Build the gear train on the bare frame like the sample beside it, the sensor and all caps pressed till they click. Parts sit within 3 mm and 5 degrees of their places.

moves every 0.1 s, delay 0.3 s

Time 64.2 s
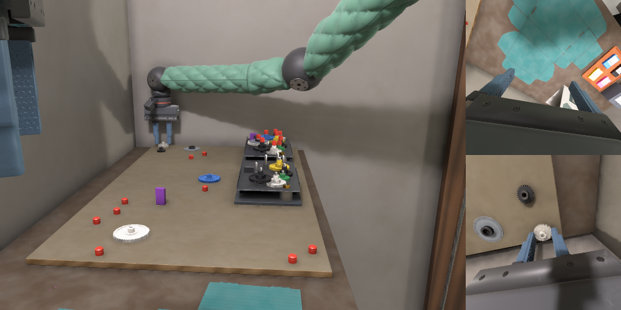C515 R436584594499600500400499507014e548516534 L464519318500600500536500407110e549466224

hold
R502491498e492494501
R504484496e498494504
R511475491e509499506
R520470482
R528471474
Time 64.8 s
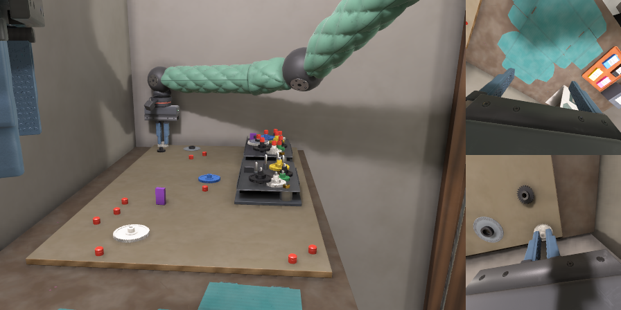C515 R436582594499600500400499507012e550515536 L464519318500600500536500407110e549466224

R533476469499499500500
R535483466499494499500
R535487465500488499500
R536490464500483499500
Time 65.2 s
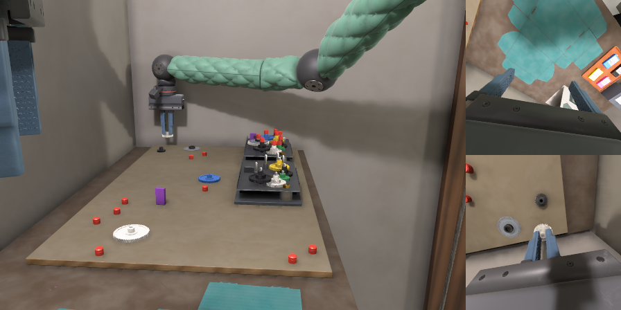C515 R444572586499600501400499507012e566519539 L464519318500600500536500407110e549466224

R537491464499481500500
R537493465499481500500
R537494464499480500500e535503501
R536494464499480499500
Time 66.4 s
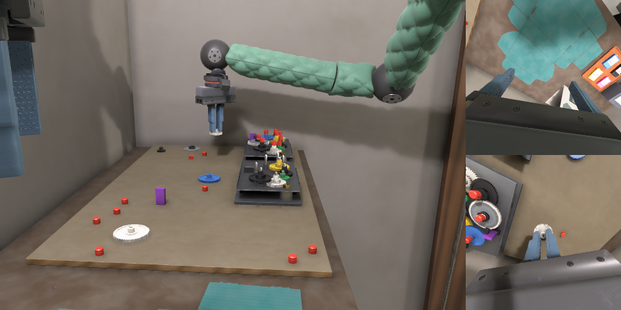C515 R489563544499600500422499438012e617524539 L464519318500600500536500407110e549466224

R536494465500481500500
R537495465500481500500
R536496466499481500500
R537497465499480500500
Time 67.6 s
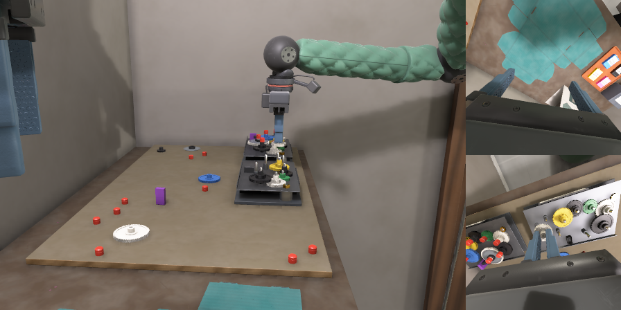C515 R529563505500600500490500400012e652511536 L464519318500600500536500407110e549466224

hold
hold
hold
R501499501
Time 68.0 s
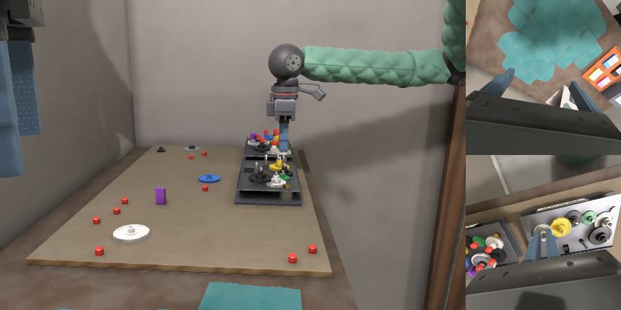C515 R531566504500600500494500400012e654514534 L464519318500600500536500407110e549466224

R502501501
R502503500
R501505500
R501507500
R501509499
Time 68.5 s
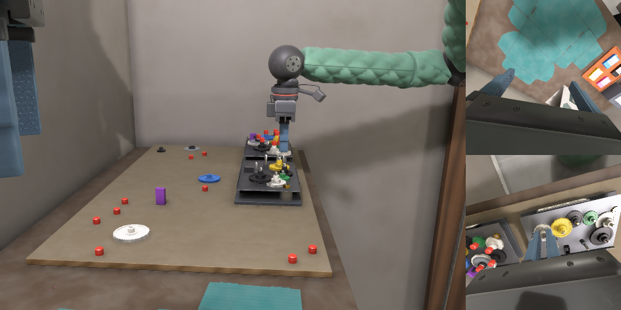C515 R531567504500600500493500400012e654514534 L464519318500600500536500407110e549466224

R502510499
R501509500
R501506500
R501503499
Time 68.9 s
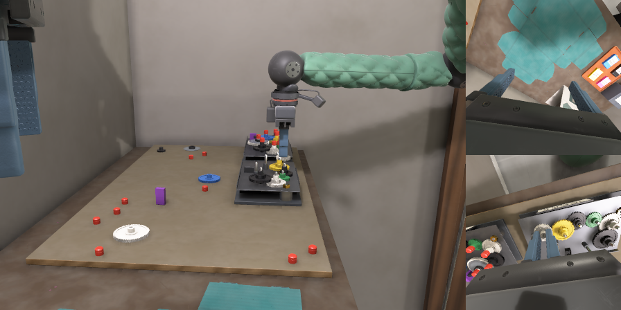C515 R531571504500600500493500400012e654515533 L464519318500600500536500407110e549466224

R502501499
hold
hold
R501499500500500500510
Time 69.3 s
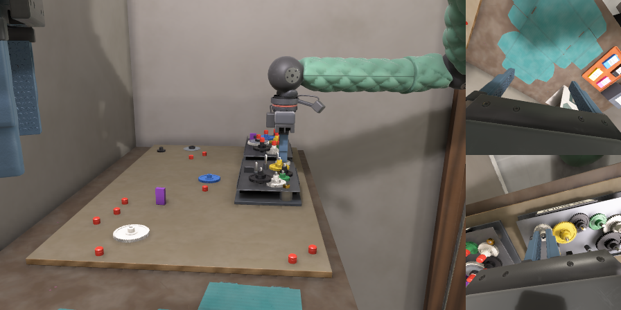C515 R531573504500600500493500400012e654515533 L464519318500600500536500407110e549466224

R501499500500500500509
hold
hold
R502494499
R502485499
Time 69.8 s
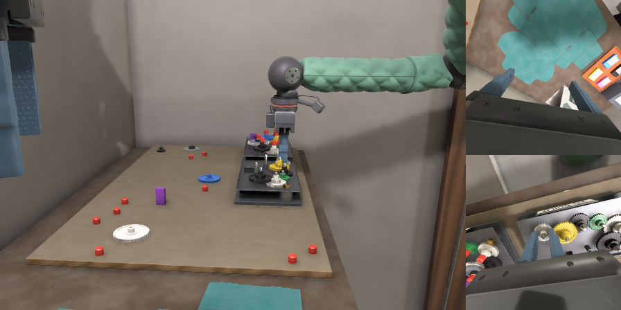C515 R530574504500600500493500400021e654515532 L464519318500600500536500407110e549466224

R495477504
R483474513
R471481523
R461492531
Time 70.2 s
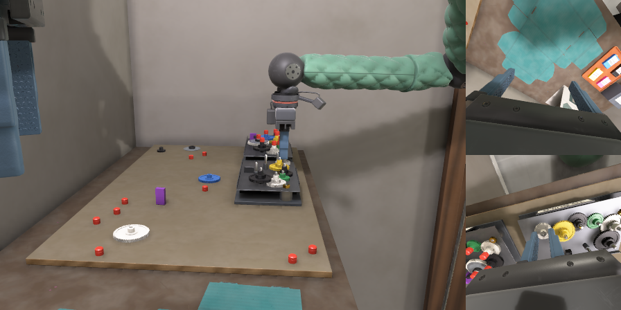C515 R530569505500600500493500400021e653514534 L464519318500600500536500407110e549466224

R455501535
R453503536
R455503535
R455503536
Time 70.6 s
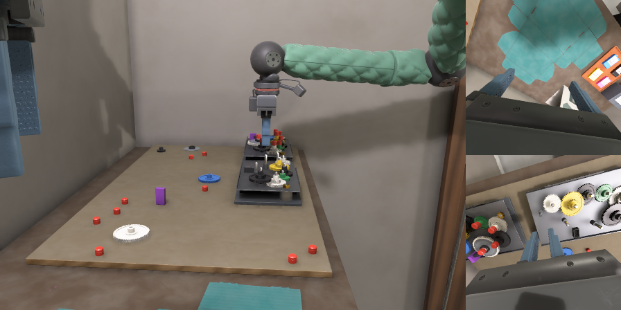C515 R515565516500600499493499400021e639515540 L464519318500600500536499407110e548466225

R455503536501500501511
R455503535
R454503536
R454504536e449490511
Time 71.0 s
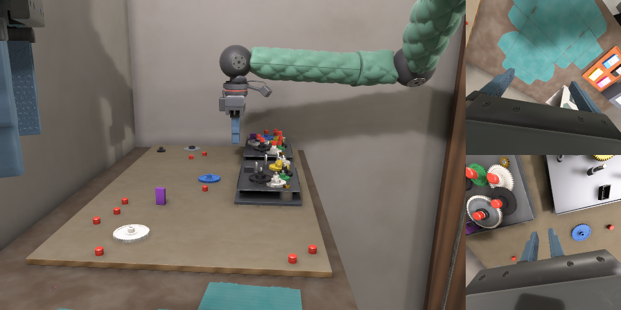C515 R495567531500600499493499400021e621514545 L464519318500600500536500407110e549466224

R453503536
R455503535
R454503536
R455503536
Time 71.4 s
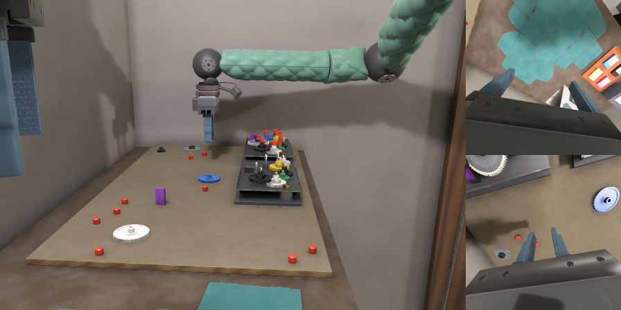C515 R476570546500600500493500400032e603511549 L464519318500600500536499407110e549466224

R456502535
R456502535
R460502532
R465502527
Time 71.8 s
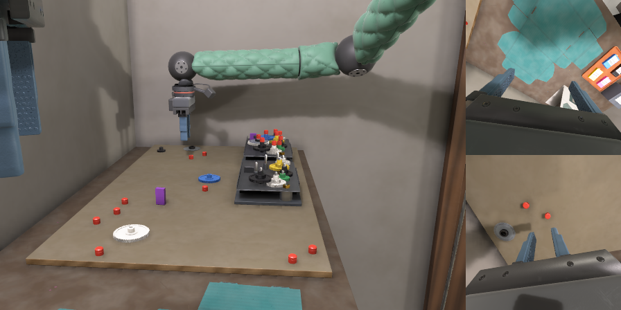C515 R456572561500600499493499400032e582506550 L464519318500600500536499407110e549466224

R475501520
R485500512
R492499507
hold
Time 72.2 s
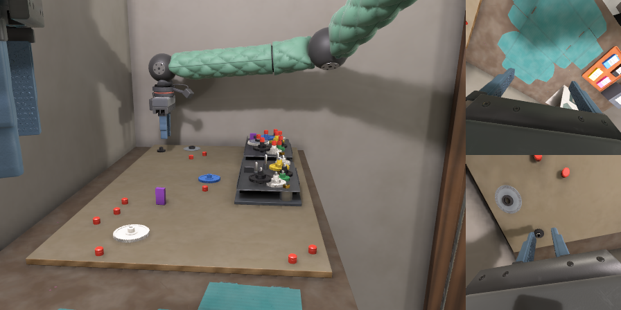C515 R441574572500600500493500400032e565502549 L464519318500600500536499407110e549466224

hold
hold
hold
R501506499
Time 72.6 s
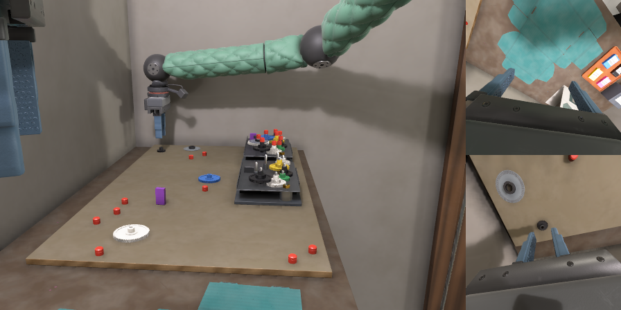C515 R438574575500600500493500400032e562501548 L464519318500600500536500407110e549466224

R501514500
R501519500
R501519501
R502514500
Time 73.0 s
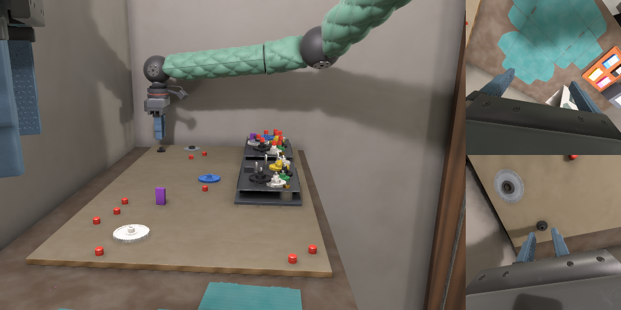C515 R438577574500600500493500400032e561503547 L464519318500600500536500407110e549466224

R503508499
R502502499
hold
hold
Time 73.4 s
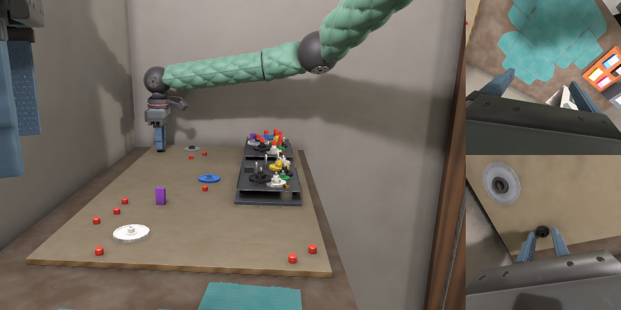C515 R438584575500600500493500400032e560505546 L464519318500600500536499407110e549466224

R502498499500500500468
hold
hold
hold
hold
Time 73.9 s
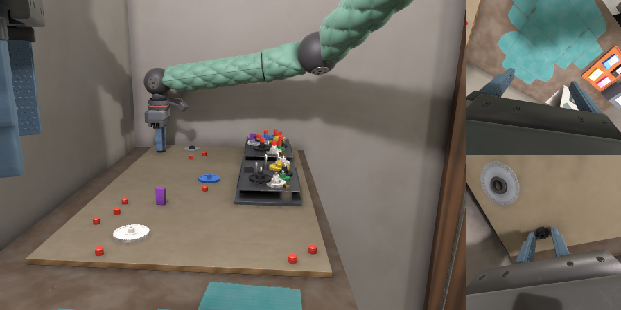C515 R438584575500600500493500400019e560506545 L464519318500600500536500407110e549466224

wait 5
R502497499
hold
R502497500
hold
hold
R503490498
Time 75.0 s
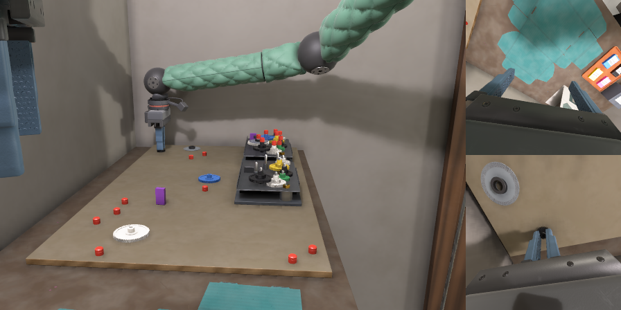C515 R438584575500600500493500400012e560505545 L464519318500600500536500407110e549466224

R506481496
R517473489e514499505
R529470481e527502507
R539474473
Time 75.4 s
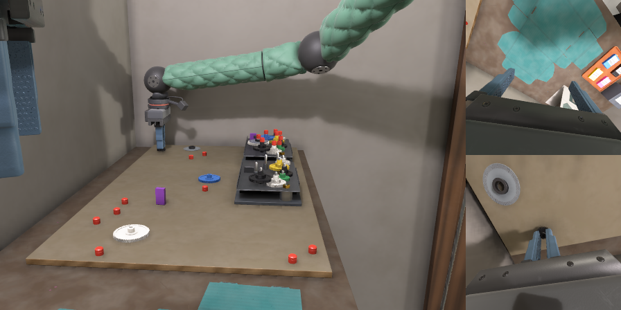C515 R438581574500600500493500400012e562504547 L464519318500600500536500407110e549466224

R544480469
R546487467
R547492466
R547495466
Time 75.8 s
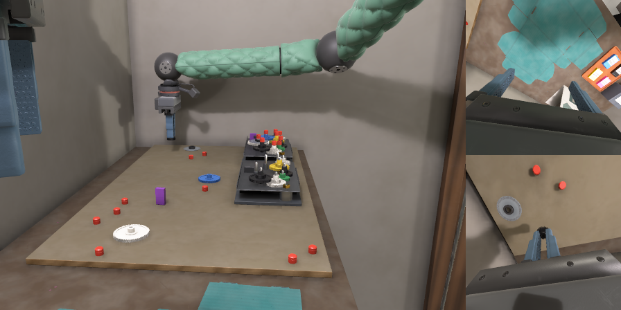C515 R452571565499600501493501400012e579506550 L464519318500600500536500407110e549466224

R547497466
R548497465
R548497465
R548497465
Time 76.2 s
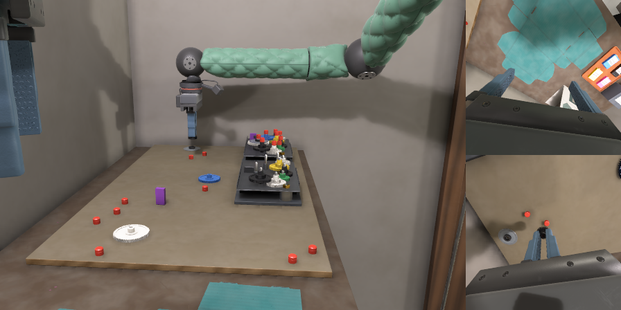C515 R471568552499600501493501400012e599511549 L464519318500600500536500407110e549466224

R548497465
R547497466e537504491
R547497467e538511485
R547497467e537514481
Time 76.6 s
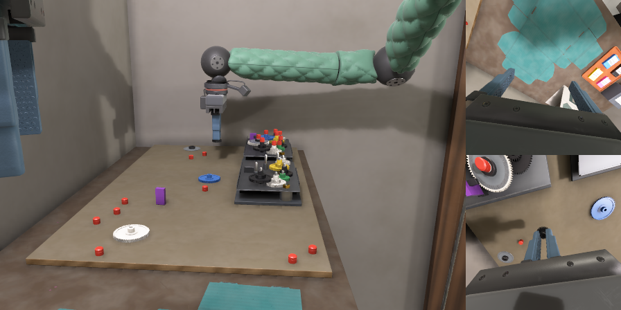C515 R490567538499600500493500400012e618515545 L464519318500600500536500407110e549466224

R548498466
R544497468
R542497470
R536497474
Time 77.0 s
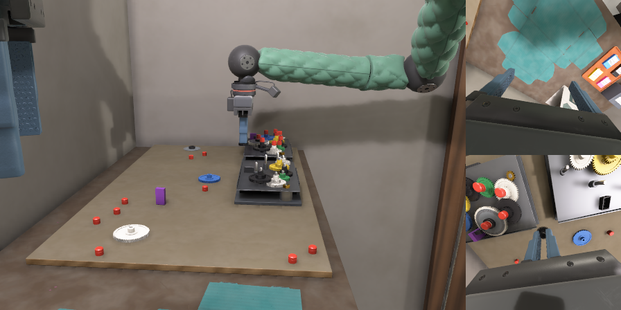C515 R510567524499600500493500400012e636519538 L464519318500600500536500407110e549466224

R529498479
R521498486
R513498491
R507498495
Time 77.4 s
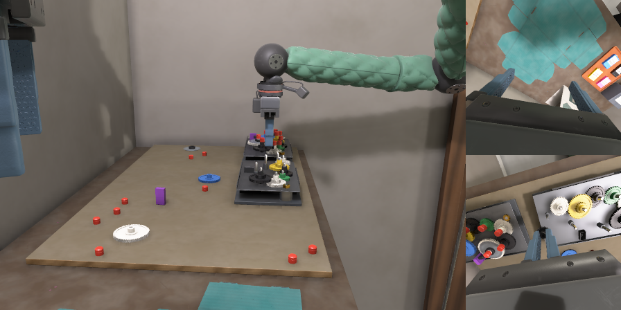C515 R525566514499600500493500400012e650518533 L464519318500600500536500407110e549466224

R503499498
hold
hold
hold
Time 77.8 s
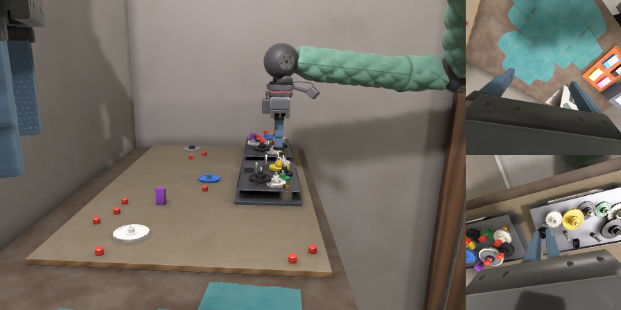C515 R528566512500600500493500400012e653518531 L464519318500600500536500407110e549466224

hold
hold
R501499500
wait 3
R501500499
R500501500
R500503500
R501505500
R502508499
R502509499
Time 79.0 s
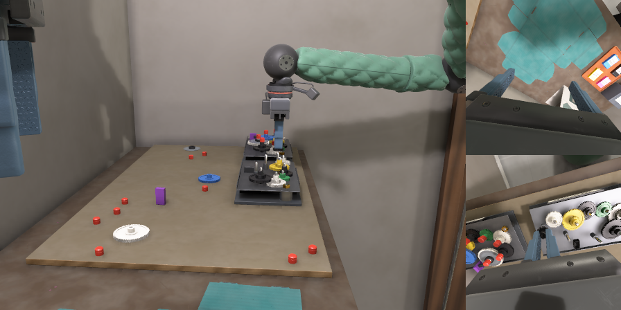C515 R528567512500600500493500400012e653518531 L464519318500600500536500407110e549466224

R501509500
R501509500
R501507499
R501503499
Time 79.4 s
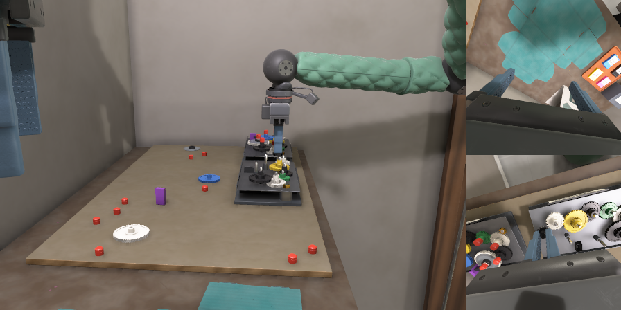C515 R528571512500600500493500400012e653519530 L464519318500600500536500407110e549466224

R501500500
hold
hold
hold
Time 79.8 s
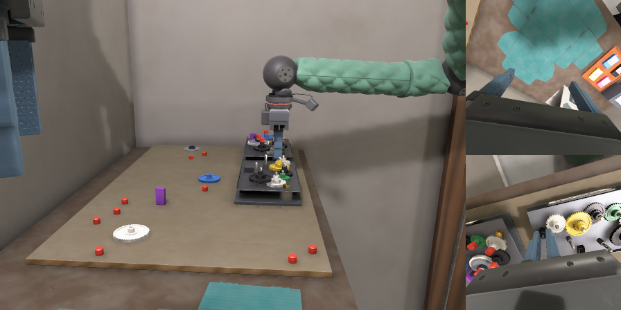C515 R528573512500600500493500400012e653520530 L464519318500600500536500407110e549466224

R501498499500500500510
R501498499500500500509
hold
hold
R501494499
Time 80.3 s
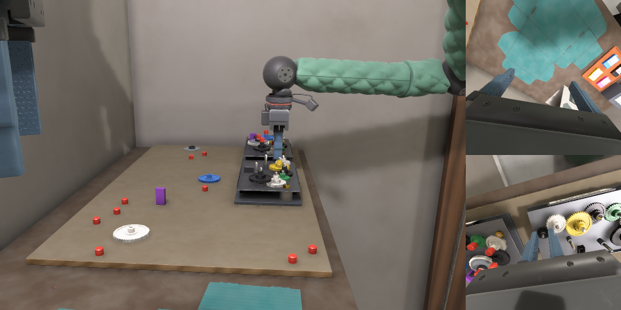C515 R528573512500600500493500400022e653520530 L464519318500600500536500407110e549466224

R500485499
R494476492
R484469480
R474474468
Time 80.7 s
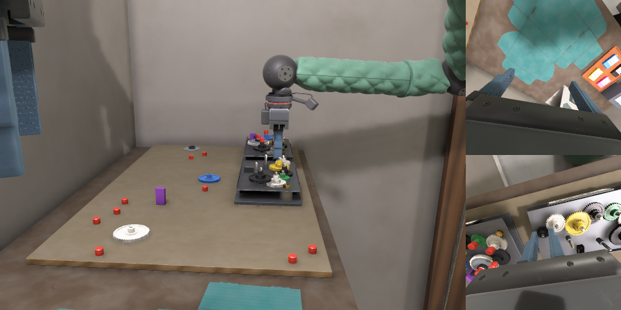C515 R527570511500600500493500400021e653519530 L464519318500600500536500407110e549466224

R467487461
R463498457
R463503456e438506514
R463505455e434496519
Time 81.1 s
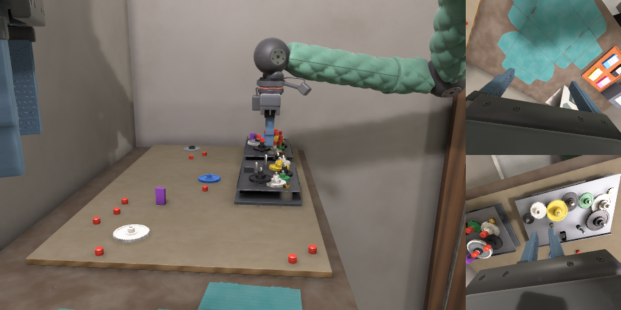C515 R518562500500600500494500400021e638523534 L464519318500600500536500407110e549466224

R463505456e433500513
R464505456499500501511
R462505454e431505501
R462505454e425493505
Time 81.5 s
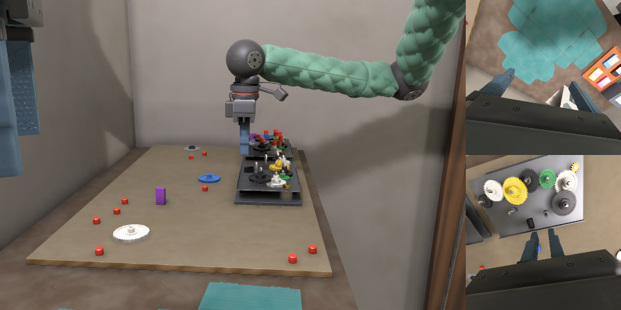C515 R502565482500600501493501400021e614524539 L464519318500600500536499407110e549466224

R461505455500500500500e419478511
R464505457e422474508
R467504461e435489494
R469504462
